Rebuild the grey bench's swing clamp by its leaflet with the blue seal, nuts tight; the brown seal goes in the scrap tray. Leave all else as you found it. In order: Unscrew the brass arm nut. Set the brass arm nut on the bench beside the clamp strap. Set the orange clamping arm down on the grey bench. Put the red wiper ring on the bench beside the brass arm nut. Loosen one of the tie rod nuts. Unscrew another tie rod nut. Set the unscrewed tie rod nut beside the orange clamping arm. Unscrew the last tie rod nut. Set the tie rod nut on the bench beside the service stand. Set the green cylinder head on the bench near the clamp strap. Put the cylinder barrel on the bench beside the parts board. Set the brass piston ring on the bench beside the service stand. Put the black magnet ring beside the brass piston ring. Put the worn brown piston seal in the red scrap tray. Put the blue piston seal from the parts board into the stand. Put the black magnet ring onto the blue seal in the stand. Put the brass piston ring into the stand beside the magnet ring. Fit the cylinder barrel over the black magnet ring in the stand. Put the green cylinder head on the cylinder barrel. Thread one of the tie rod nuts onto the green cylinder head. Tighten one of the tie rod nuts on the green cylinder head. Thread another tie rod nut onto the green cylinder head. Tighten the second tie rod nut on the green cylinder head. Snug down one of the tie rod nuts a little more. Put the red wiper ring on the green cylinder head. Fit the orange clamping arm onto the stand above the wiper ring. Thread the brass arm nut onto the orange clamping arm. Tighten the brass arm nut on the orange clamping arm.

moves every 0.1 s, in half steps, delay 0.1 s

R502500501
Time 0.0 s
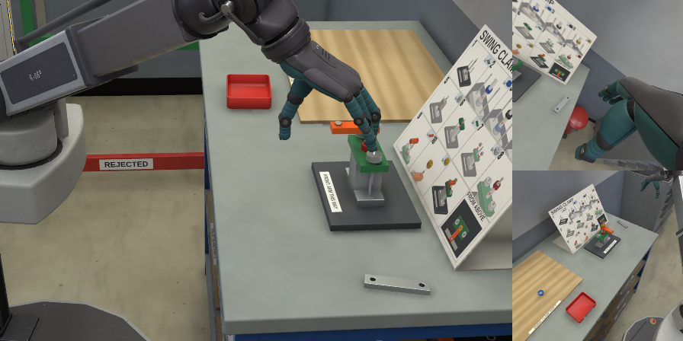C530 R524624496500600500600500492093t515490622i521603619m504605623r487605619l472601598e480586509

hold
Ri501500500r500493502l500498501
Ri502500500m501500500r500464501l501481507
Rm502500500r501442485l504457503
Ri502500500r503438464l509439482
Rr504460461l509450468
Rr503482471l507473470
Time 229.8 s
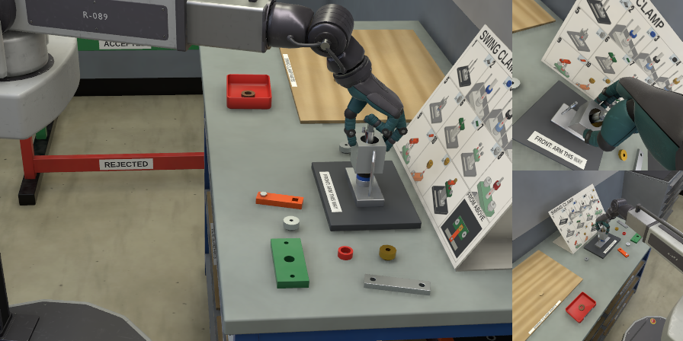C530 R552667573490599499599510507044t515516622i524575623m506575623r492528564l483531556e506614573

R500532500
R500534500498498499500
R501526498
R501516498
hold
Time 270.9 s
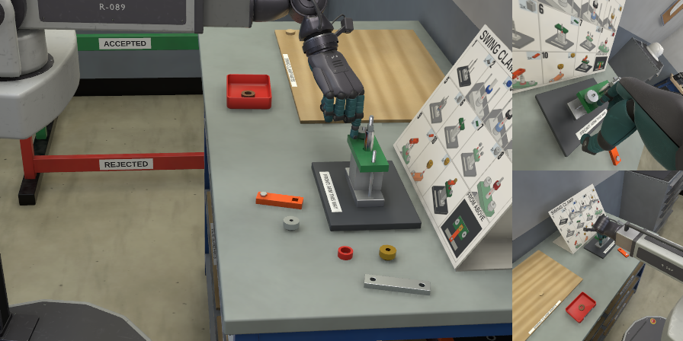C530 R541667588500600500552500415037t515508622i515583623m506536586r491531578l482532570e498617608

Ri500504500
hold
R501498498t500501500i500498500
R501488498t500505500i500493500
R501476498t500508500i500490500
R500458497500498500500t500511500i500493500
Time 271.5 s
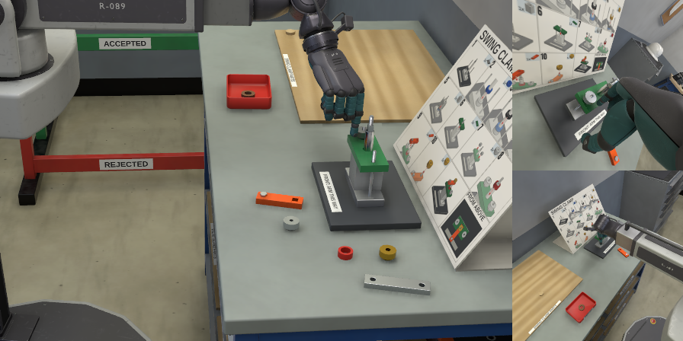C530 R541664588500600500552500415031t515512622i515580623m506536586r491531578l482532570e498614608

R498446490500492500500t500504500i500494500
R494454476500478500500t501516497i502478497m500499497r500499497l501500498
R489470464500464500500t500494500i500499500m500500501r500500499l500500501
R483498449500448500500t500496500m500500501
R480524438502436501500t500496501
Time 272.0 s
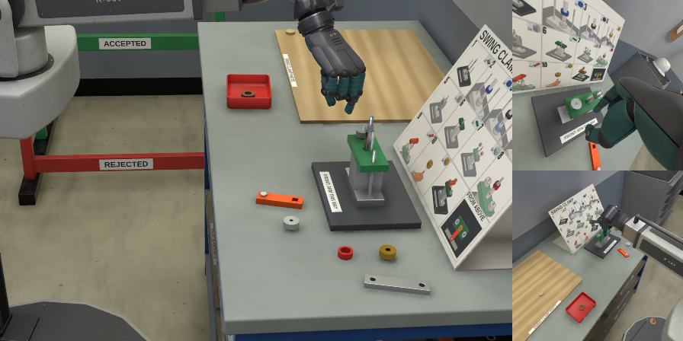C530 R539655582500600500570500428016t515520622i516567622m506536586r492531577l482532569e493607602

R477536435502430501500t500501500
R472538434501428498500i500499500
R469538434501430498500t501520495i502480497m500499497r500499497l501500498
R467538437500430500500t500502500i500501500m500501500r499500500l500501500
R461538441500430500500r499500500
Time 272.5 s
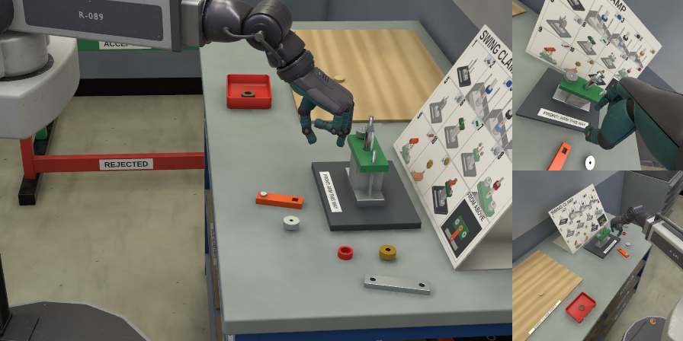C530 R531664565499600500599501487009t515526620i516565622m506536586r492531577l482532570e481613575

R460538442501430498500m500501502r500500501
R456538444503428500500l501500501
R456540447502430501500
R464548456500442503500
R474554469500458503500
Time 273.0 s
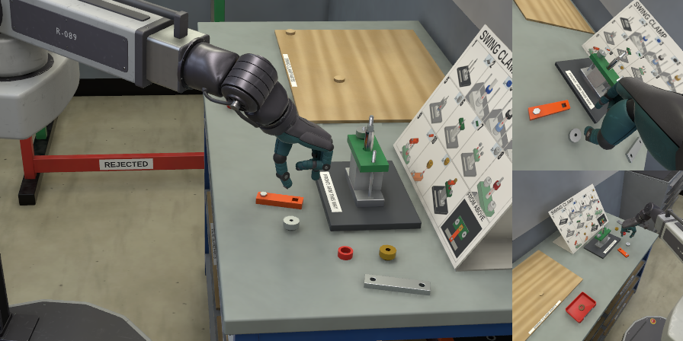C530 R520675549501600500586499551021t515520622i515575623m506537587r491531578l482532570e476622547

R486548483502476501500
R495536493
R498518499499498502500
hold
hold
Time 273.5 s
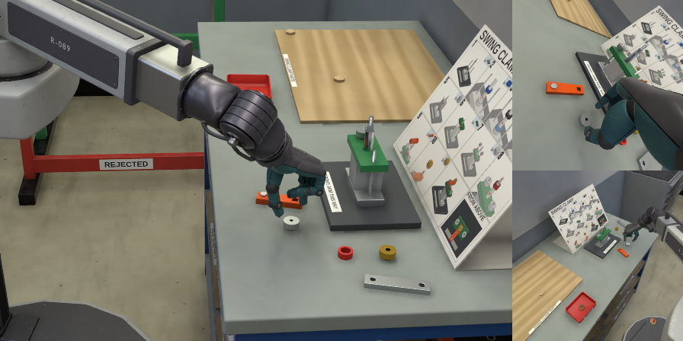C530 R516684546501600500577500564021t515520622i515575623m506537587r491531578l482532570e477631539

R503500500
hold
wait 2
R502502501
hold
hold
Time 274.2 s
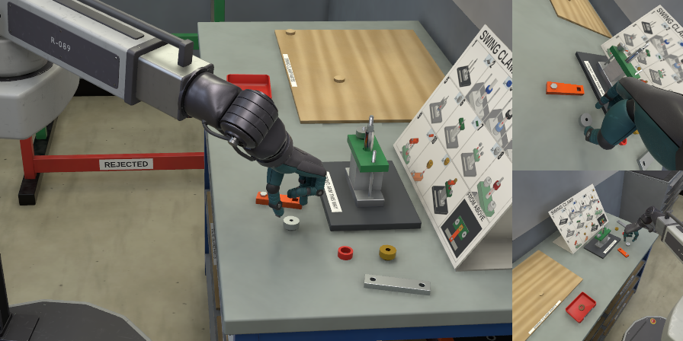C530 R517684546500600500577500564021t515520622i515575623m506537587r491531578l482532570e477631540

hold
R503510503
R505520504
R505528504
R503534503
R502530501
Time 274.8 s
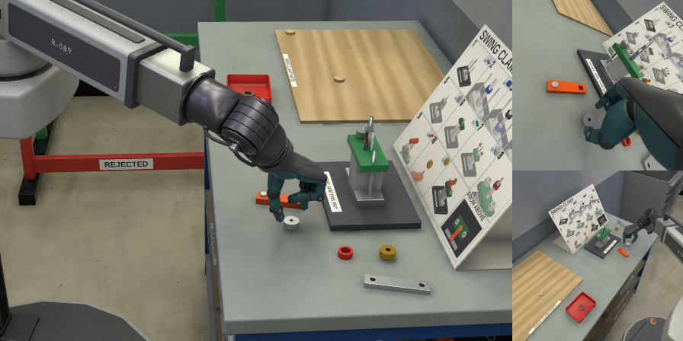C530 R517688547500600500577500564021t515520622i515575623m506537587r491531578l482532570e478634540

R501518498
R501510498
hold
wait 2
Rt500505500i500498500
Rt500508500i500495500
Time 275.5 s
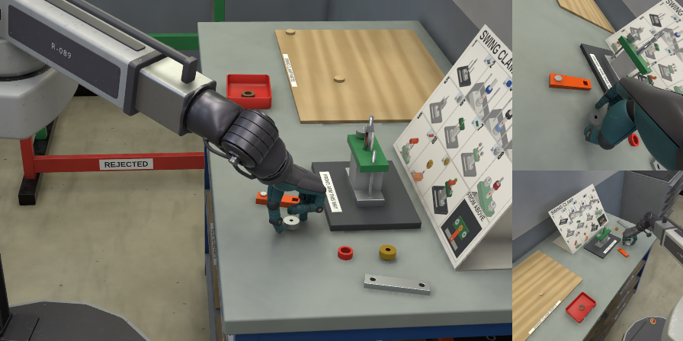C530 R517693547500600500577500564021t515520622i515575623m506537587r491531578l482532570e478638540

Rt500511500i500492500
Rt500510500i500490500
Rt500504500i500491499
Rt500502499i500498500m500499499
Rt501508497i501493499m500499497r500499497l501500498
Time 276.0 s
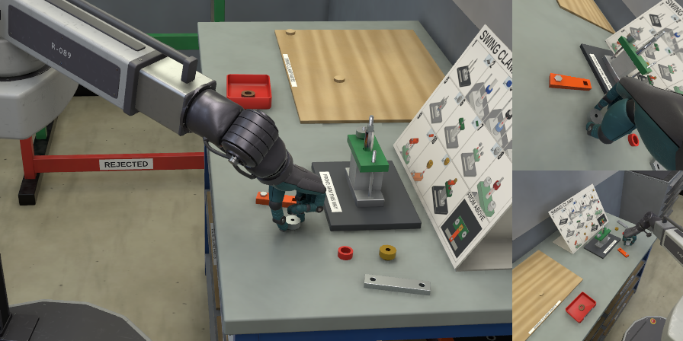C530 R517693547500600500577500564009t515528623i515568623m506537587r491531578l482532570e478638540

Rt502515495i502488498m500498496r500499496l501499496
Rt501515495i502486497m500498496r500499496l502499496
Rt501516495i502484497m500498496r500499496l502499496
R502494501t501513496i501487497m500498496r500499496l502500496
R502484501t501508498i501492499m500498496r500499496l501499496
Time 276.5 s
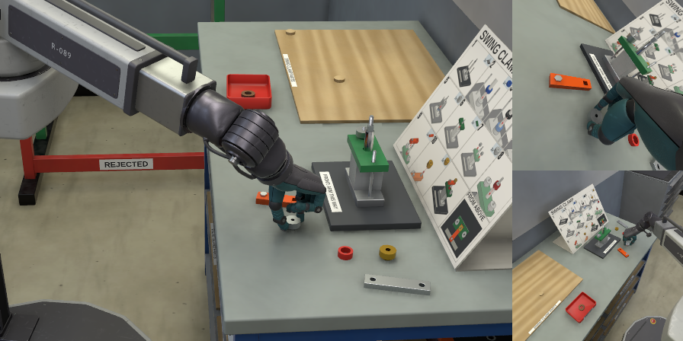C530 R517692547500600500577500564005t514530622i515567623m506534581r492530574l483531565e478637540

R503468500t502507498i501493499m500499496r500499496l501499496
R506452500m500499496r500499496l500500497
R520436498500498500500i501493499m500499496r500499496
R541422495502494501500t501508498m500500497r500500496
R563424494502492501500t501510497i501492499m500500497
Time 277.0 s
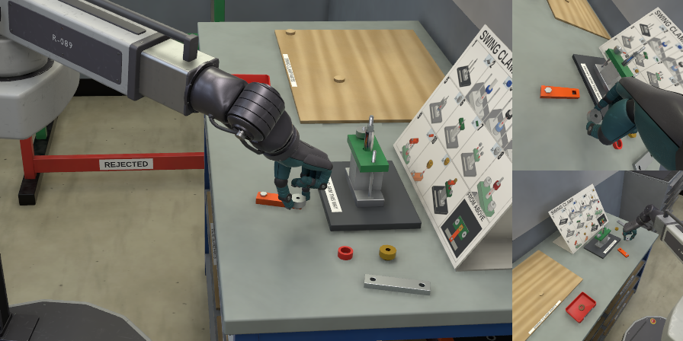C530 R520680547500600500576500565005t515529622i515567623m506532576r492529569l483531560e479629540

R582434494500492500500t501511497i501491499m500500497r500500497l500500499
R588444505500490500500t501513496i501489498m500500497r500500496l501500498
R588446520500492500500t501515495i501488497m500500497
R582446533501494498500t502516495i502486497m500500497r500500497
R574448543501494498500i502485497r500500497
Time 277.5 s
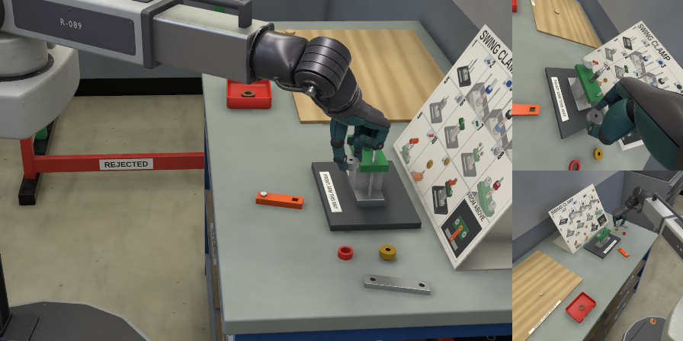C530 R542662549499600500571501571005t514530622i515567623m507533572r492529566l483531557e502613538

R561464542500494500500
R545488533500494500500t502513496i502487498
R529510522501492498500t502511497i502488498m500500499
R513524509501492498500t501507498i501494499
R503522503m500500501r499501499l500500502
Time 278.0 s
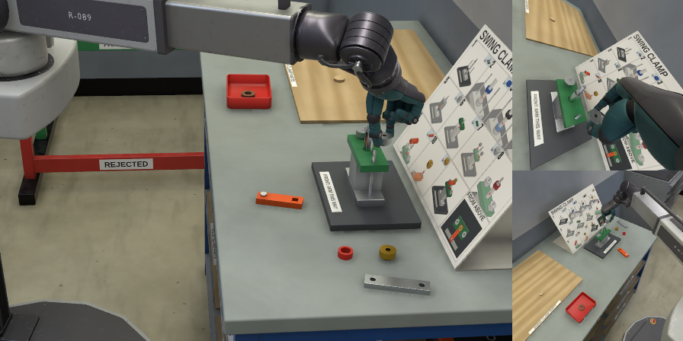C530 R555658558499600500566500575005t515529622i516566623m507533570r492528565l484531557e517608545

Rm500500503
Rr499501500l500500503
hold
hold
R496502505
R492504509
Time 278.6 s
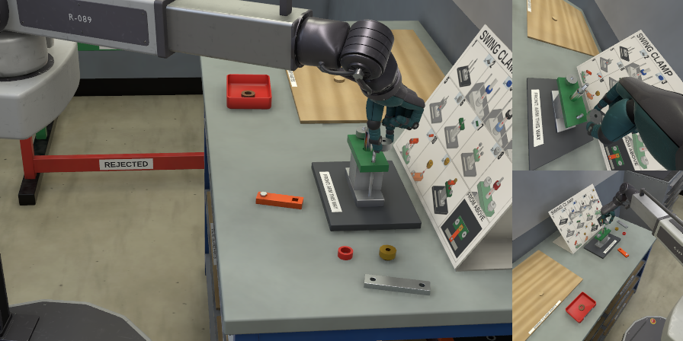C530 R555660559499600500565500576006t515529622i515567623m507533573r492529566l483531558e517610545

R488508511501500498500
R487510512
R493510508
R499512502
R501512498
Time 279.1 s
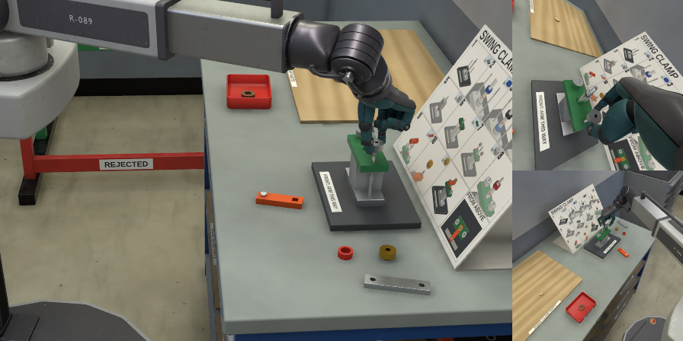C530 R552662561500600501565499576006t515529622i515567623m507533573r492529566l483531558e514612547

R503510500
hold
hold
R500500500
hold
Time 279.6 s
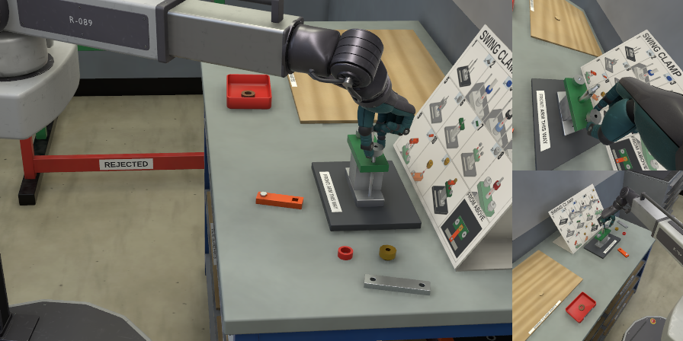C530 R552664561500600501565499576006t515529622i516566623m507533573r492529566l483531558e514614547

hold
R500508500498500496500
R500514500498500493500
R500514500
R501512498500508497500
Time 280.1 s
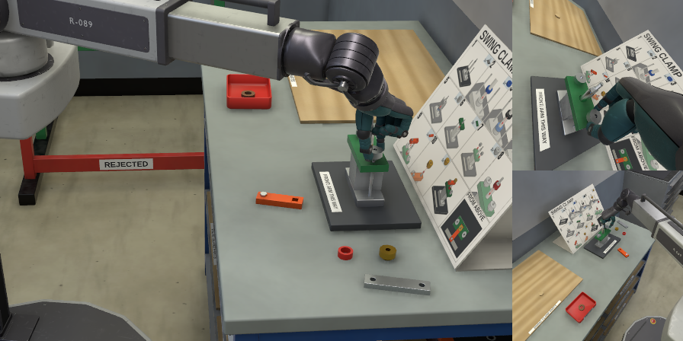C530 R552666561503600500565498576006t515529622i516566623m507533573r492529566l483531558e512616547

R500508500500548500500
R500504500500590500500t501510497m500500501r500500499
R500504500498610499500t503511497i501493499m501500500r500500498l501500501
R500504500498614499500t504513496i501491498m500500499r500500497l501500500
R502502501498612499500t504513496i501489498m500500498l501500499
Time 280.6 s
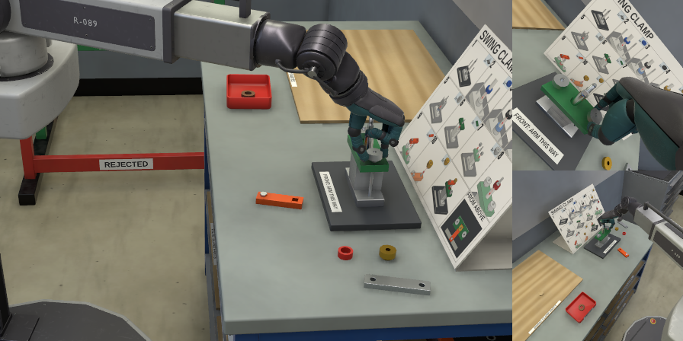C530 R552667561502600498600498507005t514530622i516567623m507533573r492529566l483531558e500617564

R502502501498608499500t504515495i502485497m500500498
R503502503498610499500m500500498
R503502503497608500500r500500498
R503500500496570499500i502484497
R503498500497528500500
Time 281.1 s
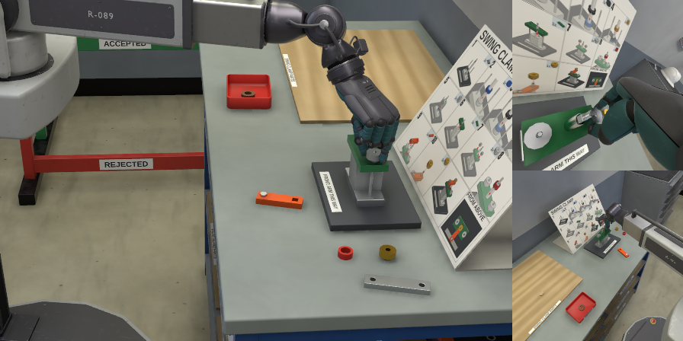C530 R552667562500600497568498427004t515531621i516567623m507533571r492529565l483531557e505617583

R501496498499506502500
R501494498
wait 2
Rt503513496i501489498
Rt501505499i500496500r500500499
Rt500499500i500501500r500500501
R500496500500496500500r499500500
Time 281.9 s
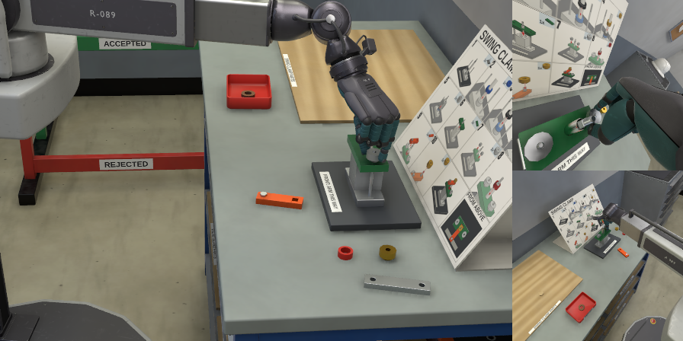C530 R552666561499600496564498423005t515529622i516567623m507533570r492529565l483531557e507616585

R503500500504476498500t500499500i500501500r500500499
R504506498508456499500r500500499
R498506499506468500500t500497500i500502500
R493504502t500493500i500506500m500500503r500500503l500500502
R493502505t500490500i499510500m500502506r499501505l499500508
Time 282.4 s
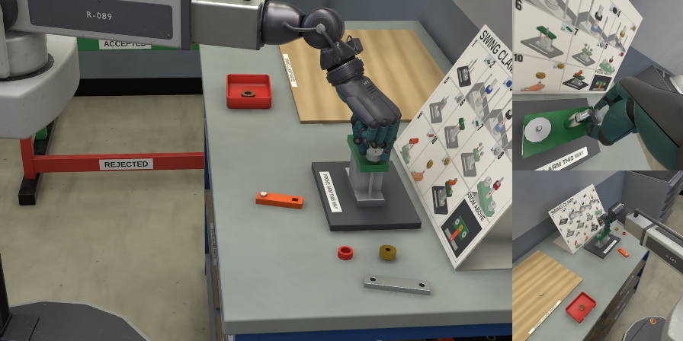C530 R552667562500600500579500439011t514526622i516571623m507533571r492529566l483531557e503616580

R493502505t500489500i499513499m500502508r499501506l499500506
R493502505t500489500i499512499m500500509l500500506
R493500505t501489500i500510499m499502509r500501503l500501506
Ri500505500r500501503
R500500500m499502505r500501503l500502505
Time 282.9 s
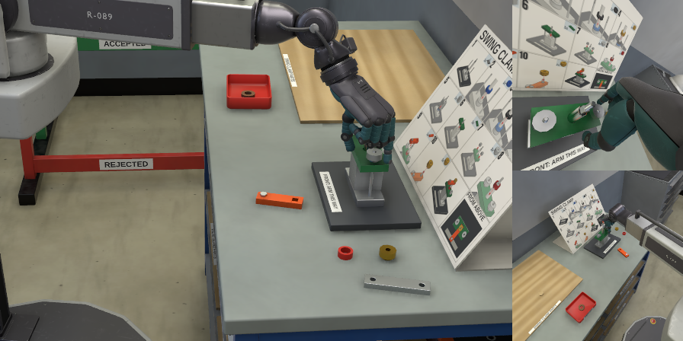C530 R550667563500600500579499439035t515511622i515587623m507534583r492530573l482531566e501617582

Rt500498500m500501503r500501503l501501502
Ri500499500l501501502
R500500500r500500502l500501502
R489500507
R480500511502498501500
R479500503
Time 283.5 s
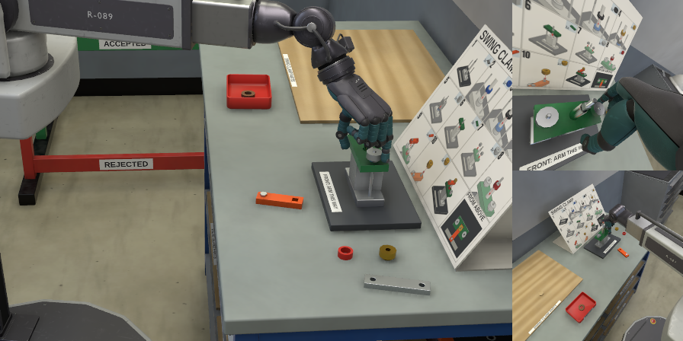C530 R548667565500600500579500439040t515508622i515589622m506536586r492531578l482532570e500617582

R481502492
R478502492i500492502
R477500499i500490502
R481500507i500489502
R486502517i501488502
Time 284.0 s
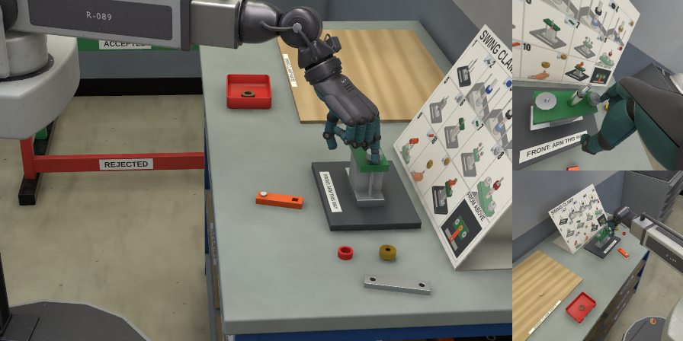C530 R542667564500600500580500439041t515508622i514591622m506536586r492531578l482532570e493616582

R493502523i502490502
R502502525
R513502525
R520502523
R523502517i502503500
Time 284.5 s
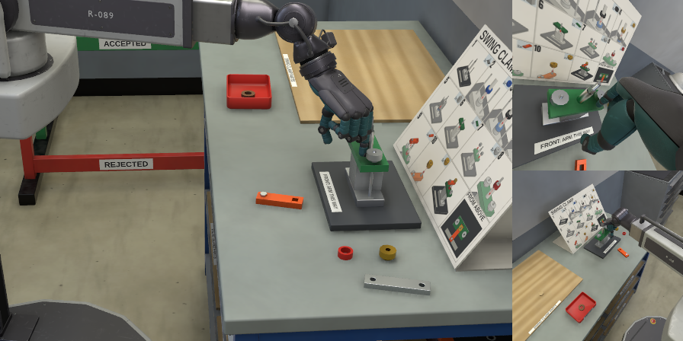C530 R542667570500600500580500439035t515508622i516580623m506536586r492531578l482532570e494616587

R525500508500500500500i500506500
R528500501i500508499
R528500492i499508499
R518500482i499506499
R508500475
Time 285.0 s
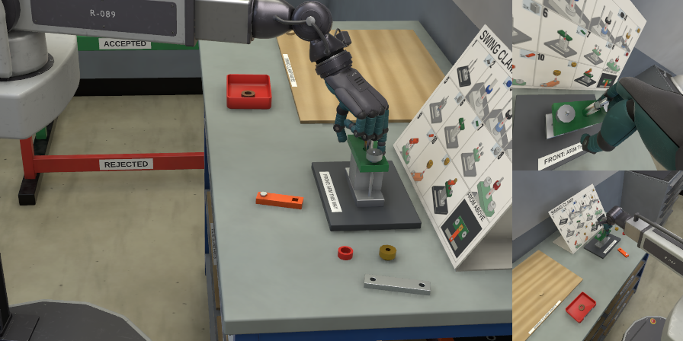C530 R548667570500600500580500439039t515508622i516587623m506536586r492531578l482532570e499616587

R494500476i499500500
R483502480
R480502483i499497500
R479500485
R477500490i498491501
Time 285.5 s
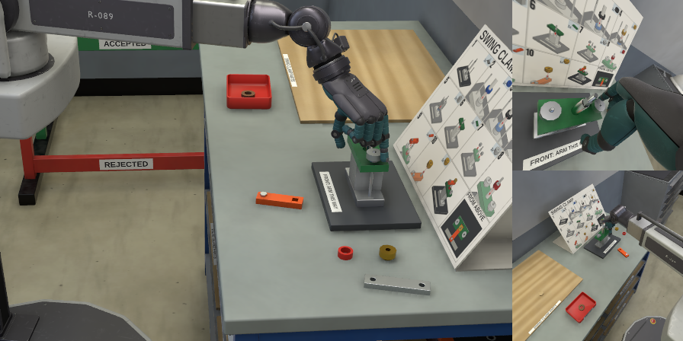C530 R546667564500600500580500440043t515508622i516594621m506536586r492531578l482532570e497616582

R476500498i499489502
R481502507i500488502
R486502517i501488502
R493502523
R500502524i503493501
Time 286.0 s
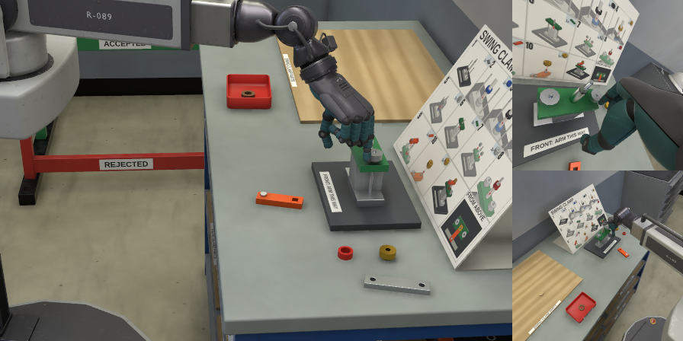C530 R541667566500600500579500439037t515508622i513583623m506536586r492531578l482532570e492617584

R510502525
R519502524i503500501
R523502517i501504500
R526500509i500506500
R528500501i499508499
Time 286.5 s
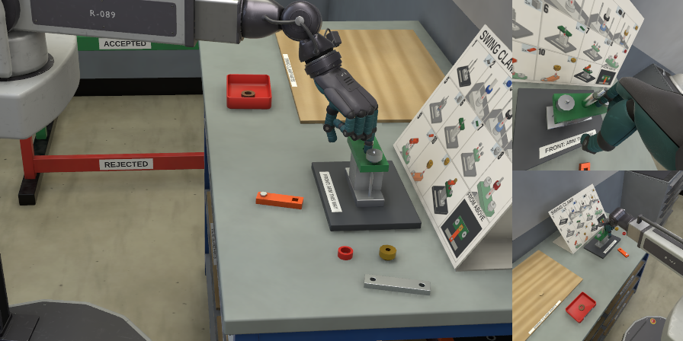C530 R545667571500600500579500439035t515508622i516580623m506536586r492531578l482532570e496617588

R526500491i499509499
R518500482i499506499
R508500475i499505499
R494500476i499500500
R484500479i500499500
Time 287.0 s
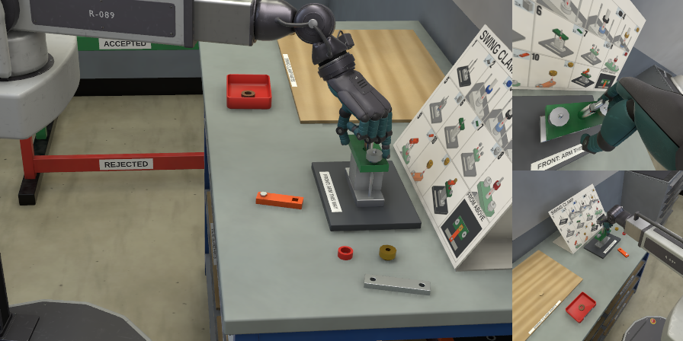C530 R549667567500600500580500439040t515508622i515589622m506536586r492531578l482532570e500616585

R480500483i500497501
R479502485i499495501
R477502490i498492501
R476500498i499490502
R479500509i500489502
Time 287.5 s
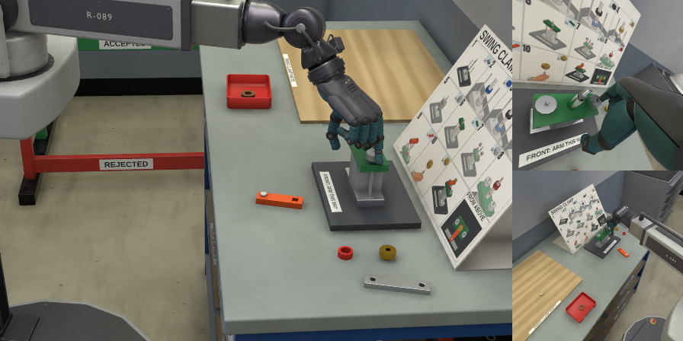C530 R543667563500600500580500439042t515508622i514592621m506536586r492531578l482532570e494616582

R486500517i501489502
R495502522i501491501
R502502525i502493501
R511502528i503496501
R520504525i503500501
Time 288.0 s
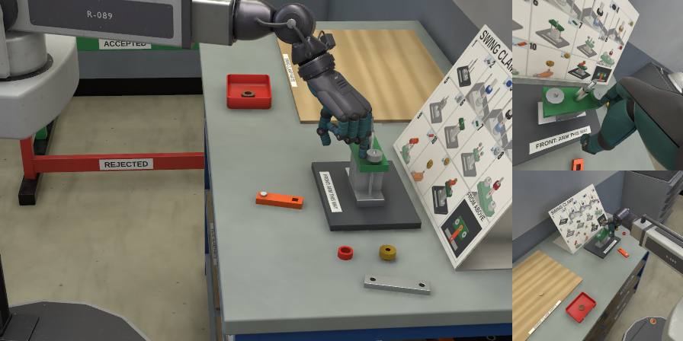C530 R541667567500600500579500439035t515508622i513580623m506536586r492531578l482532570e492616585

R524502518i502504500
R525500508i500506500
R527500499i499507499
R528500492i499508499
R518500482i499506499
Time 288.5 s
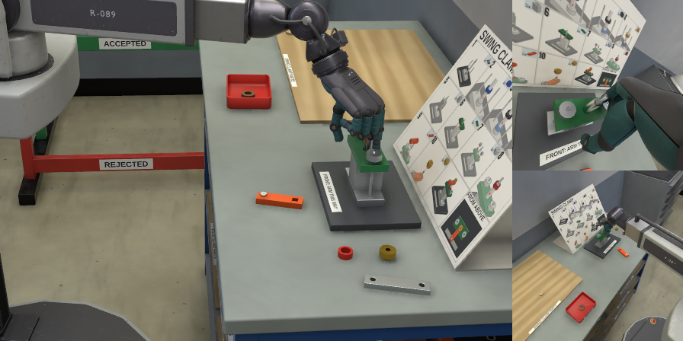C530 R547667571500600500580500439037t515508622i516584623m506536586r492531578l482532570e498616588

R507500474i499505499
R494500476i500501500
R484500481i499499500
R480502483
R479502485i498495501
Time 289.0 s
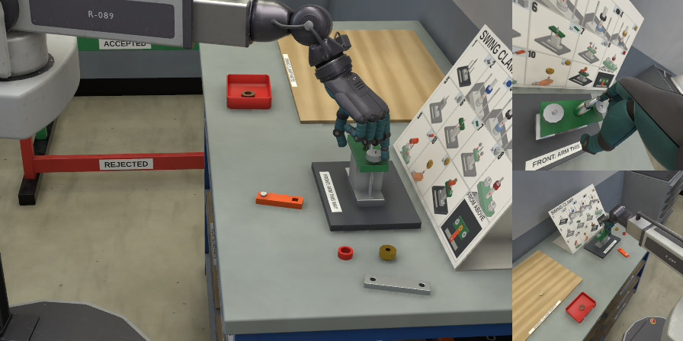C530 R547667566500600500580500440042t515507622i516593622m506536586r492531578l482532570e499616584

R477500490i498492501
R476500498i499490502
R481500507i500489502
R487502515i501489502
R495502522
